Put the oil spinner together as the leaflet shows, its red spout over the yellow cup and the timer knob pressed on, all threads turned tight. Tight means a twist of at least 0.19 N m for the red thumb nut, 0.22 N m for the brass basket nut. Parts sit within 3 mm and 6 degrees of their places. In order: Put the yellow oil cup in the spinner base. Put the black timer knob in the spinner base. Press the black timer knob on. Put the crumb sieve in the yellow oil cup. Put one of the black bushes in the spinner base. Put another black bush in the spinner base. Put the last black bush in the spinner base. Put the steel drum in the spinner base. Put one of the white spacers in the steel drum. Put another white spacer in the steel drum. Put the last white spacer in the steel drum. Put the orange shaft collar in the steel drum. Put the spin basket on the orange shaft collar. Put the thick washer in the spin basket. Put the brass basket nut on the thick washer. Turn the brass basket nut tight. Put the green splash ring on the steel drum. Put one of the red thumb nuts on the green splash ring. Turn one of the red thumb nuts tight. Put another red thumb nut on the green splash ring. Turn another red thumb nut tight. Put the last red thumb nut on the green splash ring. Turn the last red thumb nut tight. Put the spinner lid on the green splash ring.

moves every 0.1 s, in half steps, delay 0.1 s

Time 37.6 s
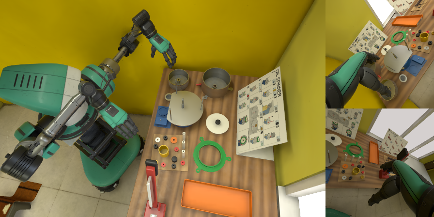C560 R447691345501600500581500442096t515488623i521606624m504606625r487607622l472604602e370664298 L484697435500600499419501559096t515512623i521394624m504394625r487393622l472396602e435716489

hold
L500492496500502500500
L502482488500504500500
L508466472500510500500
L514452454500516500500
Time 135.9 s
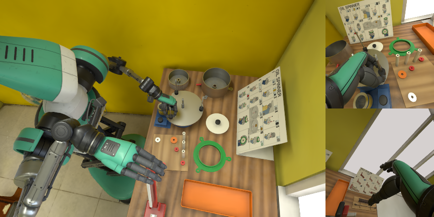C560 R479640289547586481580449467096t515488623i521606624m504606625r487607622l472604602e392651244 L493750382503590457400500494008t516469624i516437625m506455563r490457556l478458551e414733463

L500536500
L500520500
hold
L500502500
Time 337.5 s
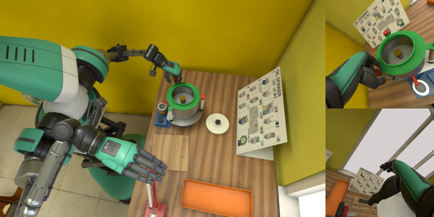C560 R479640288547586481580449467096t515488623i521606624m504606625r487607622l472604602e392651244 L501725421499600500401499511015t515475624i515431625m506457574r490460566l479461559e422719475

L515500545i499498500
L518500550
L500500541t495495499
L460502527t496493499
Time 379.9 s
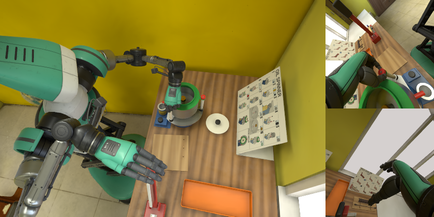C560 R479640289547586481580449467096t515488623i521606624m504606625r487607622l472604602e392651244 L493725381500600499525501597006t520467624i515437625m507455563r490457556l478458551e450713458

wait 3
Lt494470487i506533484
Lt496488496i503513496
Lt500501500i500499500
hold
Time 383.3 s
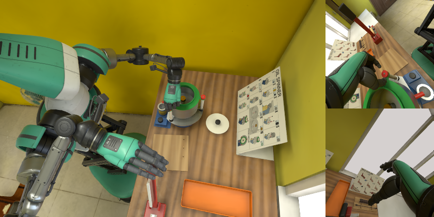C560 R480640292547586481580449467096t515488623i521606624m504606625r487607622l472604602e393651247 L493720381500600499523501597020t516478624i515428625m507457574r490460566l479461560e454712459

L489500479 B503512500
L489500479 B503513500
L488500476 B503514500
L485498471 B503515500
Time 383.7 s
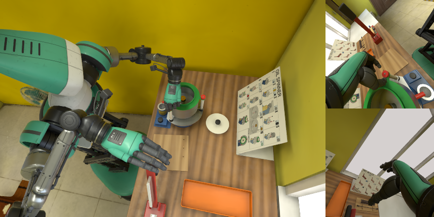C560 R482640296547586481580449467096t515488623i521606624m504606625r487607622l472604602e396651252 L493720381500600500523500597020t516478624i515428625m507457574r490460566l479461560e457713461

L485500471 B503516500
L487500470 B503516500
L485498469 B504517500
L485498469 B504517500
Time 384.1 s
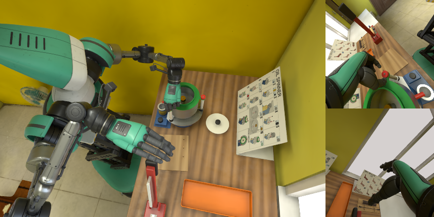C560 R485640302547586481580449467096t515488623i521606624m504606625r487607622l472604602e398651258 L493720381500600500523500597020t516478624i515428625m507457574r490460566l479461560e462714464

L484500467 B504518500
L484500467 B503517500
L484500467 B503518500
L484498467 B504518500
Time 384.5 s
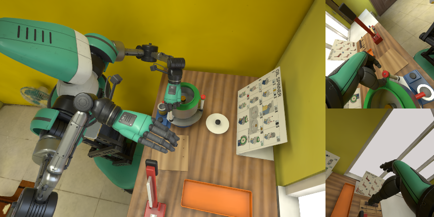C560 R488640309547586481580449467096t515488623i521606624m504606625r487607622l472604602e401651264 L493720381500600500523500597020t516478624i515428625m507457574r490460566l479461560e466715466

L484498467 B504518500
L485500469 B504517500
L485500469 B504517500
L483498469 B504516500
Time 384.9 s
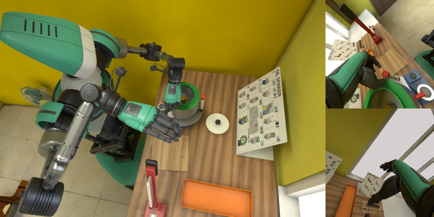C560 R491640315547586481580449467096t515488623i521606624m504606625r487607622l472604602e404651271 L493720381500600500523500597020t516478624i515428625m507457574r490460566l479461560e471715468

L485498469 B503516500
L487500472 B503515500
L486500474 B503515499
L488500476 B503514500
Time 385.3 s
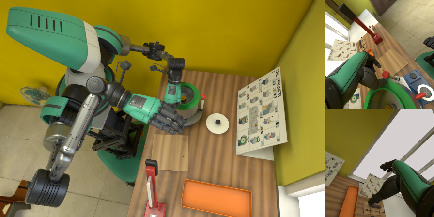C560 R494640321547586481580449467096t515488623i521606624m504606625r487607622l472604602e407651277 L493720381500600500523500597020t516478624i515428625m507457574r490460566l479461560e475715470

L488500476 B503513500
L489500479 B502511500
L491498479 B502510500
L492498482 B502509500
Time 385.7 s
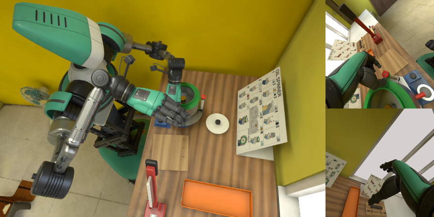C560 R496640326547586480580449467096t515488623i521606624m504606625r487607622l472604602e409651282 L493720381500600500523500597020t516478624i515428625m507457574r490460566l479461560e478716471

L491498485 B502508500
L493500488 B501507500
L494500490 B501506500
L496500493 B501504500
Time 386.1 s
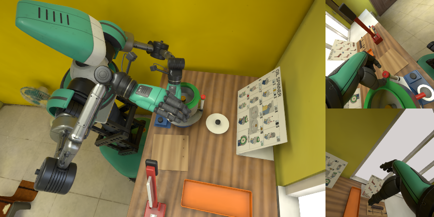C560 R497640329547586481580449467096t515488623i521606624m504606625r487607622l472604602e411651285 L493720381500600500523500597020t516478624i515428625m507457574r490460566l479461560e480716472

B501503500
L499498498
hold
hold
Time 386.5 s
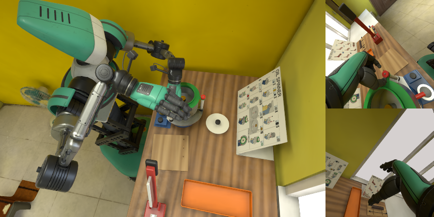C560 R498640330547586481580449467096t515488623i521606624m504606625r487607622l472604602e411651286 L493720381500600500523500597020t516478624i515428625m507457574r490460566l479461560e481716472

hold
R500500500
R500506500e509514498 L500498500
R502514500e517526498 Le507508496
R502522500e521536497 L500498500e512514493
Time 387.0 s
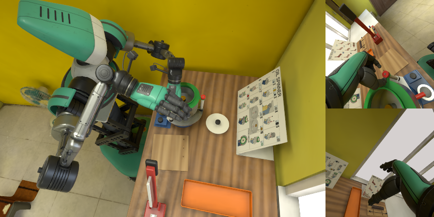C560 R498641330547586481580449467096t515488623i521606624m504606625r487607622l472604602e412652286 L493719381500600500523500597020t516478624i515428625m507457574r490460566l479461560e481716472

R502524499e521540497 Le515516491
R502530500e521544497 L500496500e518520488
R500536500e521548497 Le520524487
R500540500e523554498 Le523526483
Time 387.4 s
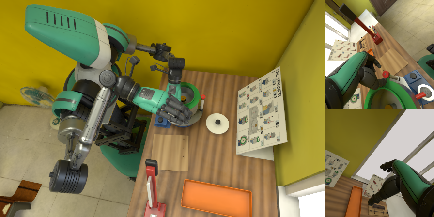C560 R498647330547586481580449467096t515488623i521606624m504606625r487607622l472604602e416660285 L493719381500600500523500597020t516478624i515428625m507457574r490460566l479461560e484719470

R500542500e523556498 Le525526482
R502544500e523556498 Le528526480
R500542500500500502500e523556498 Le528528480
R500542500e525556498 L500496500e528526478
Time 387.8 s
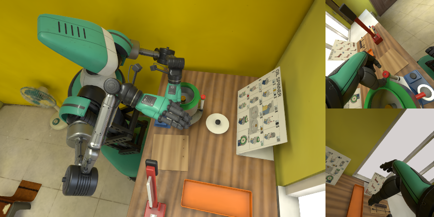C560 R499656330547586481580449467096t515488623i521606624m504606625r487607622l472604602e420671284 L493719381500600500523500597020t516478624i515428625m507457574r490460566l479461560e489725467

R498540500e525554498 Le526524478
R500538500e523550498 L500498498e526522480
R498532501e521544497 Le523520483
R498528501e519538499 L500500500e519518484
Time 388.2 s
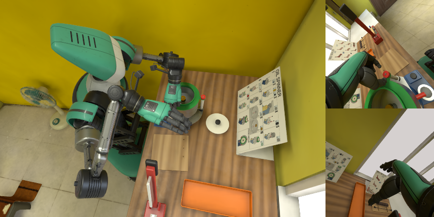C560 R499665330546587481580450467096t515488623i521606624m504606625r487607622l472604602e425682284 L493719381500600500523500597020t516478624i515428625m507457574r490460566l479461560e494730463

R498522501e517532498 L500500500e516516487
R498516501500500498500e513524499 Le510512492
R496508501e512518501 L500502500
hold
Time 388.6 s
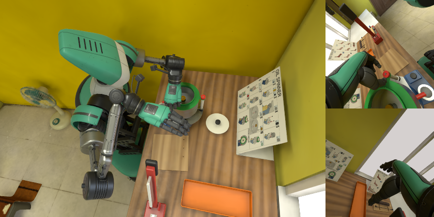C560 R498669330547586481580449467096t515488623i521606624m504606625r487607622l472604602e429689284 L493719381500600500523500597020t516478624i515428625m507457574r490460566l479461560e498733460

hold
hold
hold
hold
R500500500 Lt499501501i500498501m500500502
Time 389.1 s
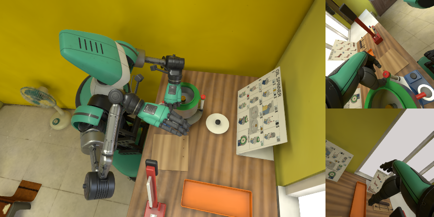C560 R498669330547586481579449467096t515488623i521606624m504606625r487607622l472604602e429690284 L493719381500600500523500597020t516478624i515428625m507457574r490460566l479461560e498733460

Lt499509502i501489502m499498514
Lt499521501i503478501m498488534
Lt500528498i506472498m497454546
Lt501525497i506480498m501441535
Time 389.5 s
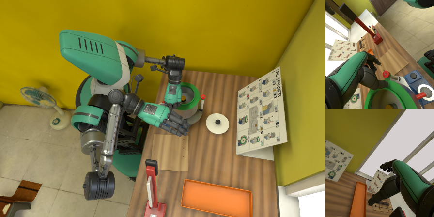C560 R498669330547586481580449467096t515488623i521606624m504606625r487607622l472604602e429690284 L493720381500600500523500597046t514492626i517411627m505451601r490460566l479461560e498733460

Li505488498m502458515
Lm502477501
hold
Li501501500m500499499
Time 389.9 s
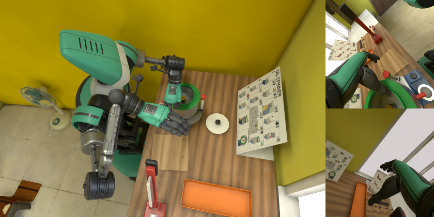C560 R498669330547586481580449467096t515488623i521606624m504606625r487607622l472604602e429690284 L493720381500600500523500597096t515512623i523395625m506397626r490460566l479461560e498733460

L502490499500498502500t500494502i501506501m500508500e503488505
L510478494499494504500t500489501i500511500m500512500e510470509
L527462484498488508500t499489501i500508499m500512500e514458502
L550454476497482512500t499489500i500505498m500512500
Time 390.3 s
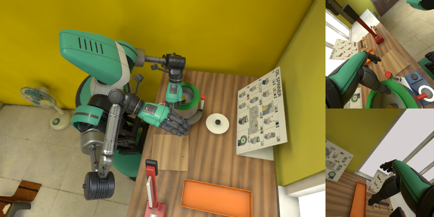C560 R498669330547586481580449467096t515488623i521606624m504606625r487607622l472604602e429690284 L494717380498600500521501598083t516504625i523406627m506405625r490460566l479461560e499730461

L574456469497480514500t499489500i500506499m500512500
L592474470498478516500t500489500i500511500m500512500
L603498475498476516500t500489500i500513500m500512500
L610518483497474514500t500490500i500512500m500505500
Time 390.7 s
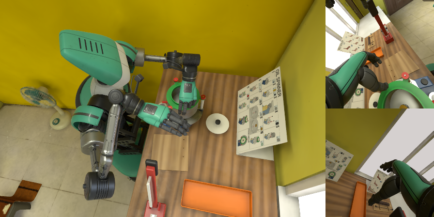C560 R498669330547586481580449467096t515488623i521606624m504606625r487607622l472604602e429690284 L509709374488599497506504600057t515491625i523416625m506420625r490460566l479461560e501722457

L610534491497474514500t500491500i500505500m500504500
L607546501497476514500t500497500i500504500
L601556507496476516500t500497500
L595566514496474516500t501497500i500503500m500502500
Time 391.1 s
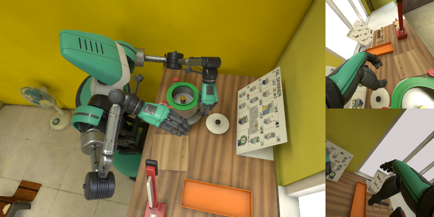C560 R498669330547586481580449467096t515488623i521606624m504606625r487607622l472604602e429690284 L531716372478597492489506599041t515482625i523425625m506426625r490460566l479461560e501721455

L586576518497474514500t501490498i500505499m500505498r500500498l500499498
L579582522497476514500t500499500i501500500m500499500r499500500l501500500
L572590527497476514500i500498500m500498500
L563596528498474516500r500500501l500500501
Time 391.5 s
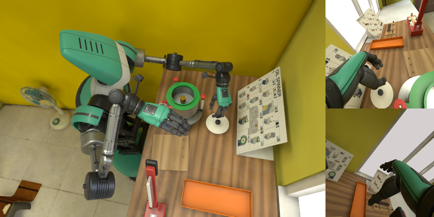C560 R498669330547586481580449467096t515488623i521606624m504606625r487607622l472604602e429690284 L548731376469594485471506596034t515477624i524428625m506428625r490460565l479461559e501724455

L553600526498474514500t500502500
L543604525498476514500
L531604522497476514500
L522602518497478514500
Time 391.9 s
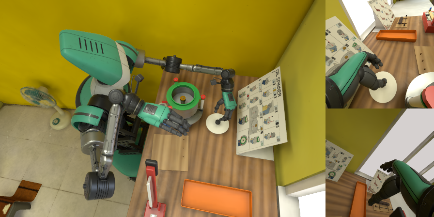C560 R498669330547586481580449467096t515488623i521606624m504606625r487607622l472604602e429690284 L558751381462590477455503589039t515480624i523426625m506426625r490460566l478461560e499731456

L514584512498482510500
L507560506500488506500
L501530502
L500510500500498502500
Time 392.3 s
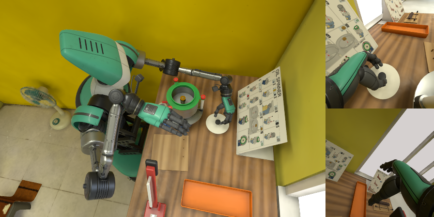C560 R498669330547586481580449467096t515488623i521606624m504606625r487607622l472604602e429690284 L561766383459586471445501583039t515480624i523426625m506426625r490460566l478461560e496738457

hold
hold
L500512500
L498526501500500498500
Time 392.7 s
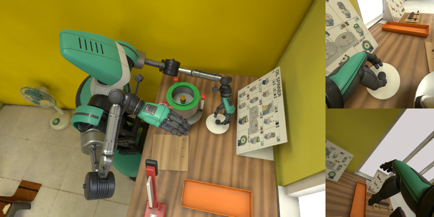C560 R498669330547586481580449467096t515488623i521606624m504606625r487607622l472604602e429690284 L561767383458586471445501583039t515480624i523426625m506426625r490460566l478461560e496738457

L498534501
L500532502
L500520500
hold
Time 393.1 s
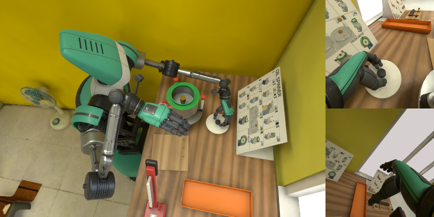C560 R498669330547586481580449467096t515488623i521606624m504606625r487607622l472604602e429690284 L561773383459586471444501583039t515480624i523426625m506426625r490460566l478461560e495740457

hold
hold
Lt500495500i500504500m500504500
hold
Lt500495500i500504500m500504500
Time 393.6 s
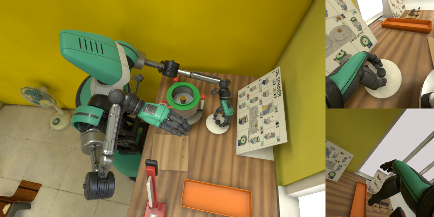C560 R498669330547586481580449467096t515488623i521606624m504606625r487607622l472604602e429690284 L561774383459586471444502583035t515478624i523428625m506428625r490460566l478461560e495741457

Lt500496500i500504500m500504500
Lt500496500i500504500m500504500
Lt500496500i500504500m500504500
Lt500501500i500504500m500499500
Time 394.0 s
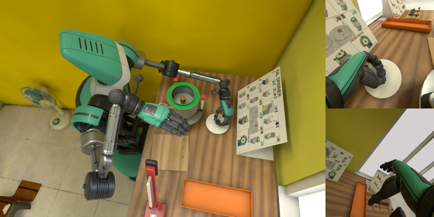C560 R498669330547586481580449467096t515488623i521606624m504606625r487607622l472604602e429690284 L561774383459586471444502583025t515473625i523433625m506433625r490460566l478461560e495741457

Lt500501500i500504500
Lt500493498i500501499m500503499r500500499
Lt501485496i499503499m500507498r500500497l501500497
Lt501488497i500502499m500505499
Lt501489498i499504499m500505499r500500497
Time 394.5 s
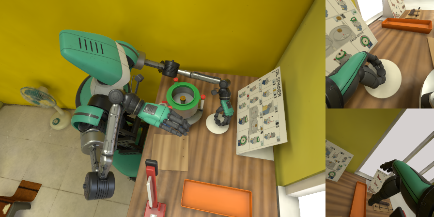C560 R498669330547586481580449467096t515488623i521606624m504606625r487607622l472604602e429690284 L561774383459586471444501583023t515472624i523434625m506433625r490460564l479461558e495741457

L500494500t501489497i499505498m500506498r500500497l501500497
L500484500t501488497i499505499r500500497
L500476500i500506499m500507498r500500497
L500472500t501488497r500500497l500500498
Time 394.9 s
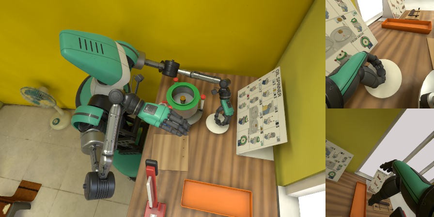C560 R498669330547586481580449467096t515488623i521606624m504606625r487607622l472604602e429690284 L561772383459586471445501583023t515471624i523434625m506433625r490460561l479461555e495741457

L500478500t501487496l500500498
Lt501485496i499507498m500508497r500499498l500499498
L500496502t502484495m500509497
Ll500499499
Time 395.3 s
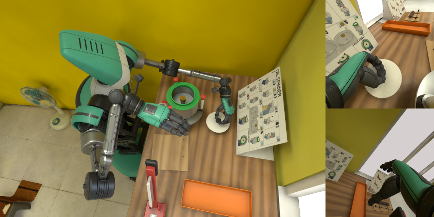C560 R498669330547586481580449467096t515488623i521606624m504606625r487607622l472604602e429690284 L561769383459586471444501583022t515471624i524435625m507433625r490460558l479460552e495739457

Lm499509497r499499499l500499499
L498496500
L500484498500502500500
L502464499500504500500r500498499l500499499
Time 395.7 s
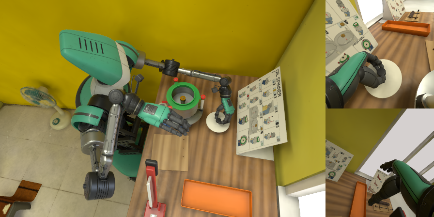C560 R498669330547586481580449467096t515488623i521606624m504606625r487607622l472604602e429690284 L560768383459586471445501583022t516471624i524435625m506433625r490459557l478459551e495739458

L505432497500506500500
L507408498502508500500
L507390496502510499500
L503386495502512499500
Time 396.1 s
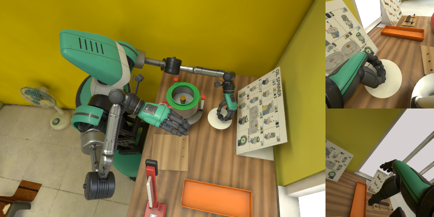C560 R498669330547586481580449467096t515488623i521606624m504606625r487607622l472604602e429690284 L562754383458587474449501586022t516471624i524435625m506433625r490457556l478458551e498733455

L499382496500512500500
L494382499500510500500
L485384500500510498500
L473388499502510499500
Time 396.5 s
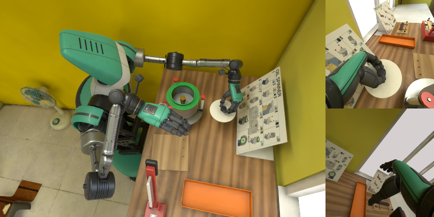C560 R498669330547586481580449467096t515488623i521606624m504606625r487607622l472604602e429690284 L561731382456587477455501589022t516471624i524435625m506433625r490457556l478458551e501718450

L456398503502512500500e502460507
L441410512500512500500e505482530
L422434523500510500500e507514555
L406456530502510500500e500538564
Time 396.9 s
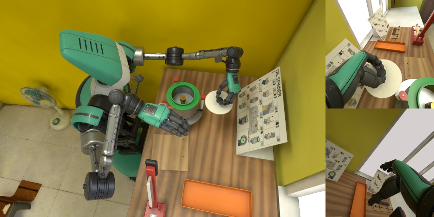C560 R498669330547586481580449467096t515488623i521606624m504606625r487607622l472604602e429690284 L551711384456588482463500593022t516471624i524434625m506433625r490457556l478458551e502710452

L396484537501512502500
L395500541501512502500
L395514546501512502500t500485496i498508498
L399522548501512502500e479546581
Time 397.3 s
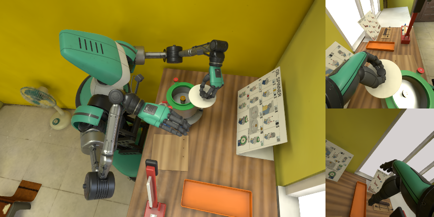C560 R498669330547586481580449467096t515488623i521606624m504606625r487607622l472604602e429690284 L531708391455588486469499595022t516471624i524434625m506433625r490457556l478458551e501719464

L407530549500510502500e475538582
L418532545501510502500e472536569
L443528531
L467522516
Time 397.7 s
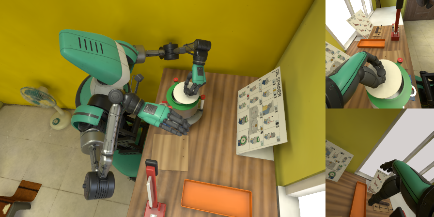C560 R498669330547586481580449467096t515488623i521606624m504606625r487607622l472604602e429690284 L513714400454588490476499597022t515471624i523435625m506434625r490457556l478458551e496728479

L486512507500502502500
hold
hold
L500500500
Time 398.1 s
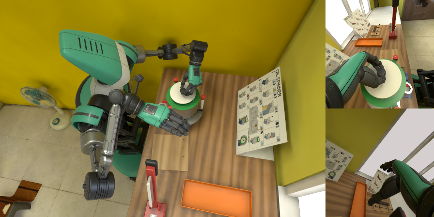C560 R498669330547586481580449467096t515488623i521606624m504606625r487607622l472604602e429690284 L510716402454588490477499597022t515471624i523435625m506434625r490457556l478458551e494731482

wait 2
L500502498
L500504498498500501500
L500506498
L500508500
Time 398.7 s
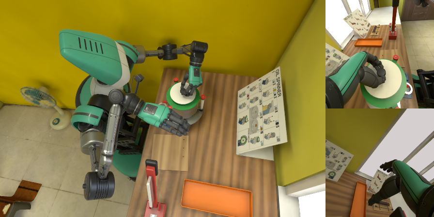C560 R498669330547586481580449467096t515488623i521606624m504606625r487607622l472604602e429690284 L510717401453588490477499597022t515471624i523435625m506434625r490457556l478458551e494731482

L500510500
L500510500
L500508500
L498508501
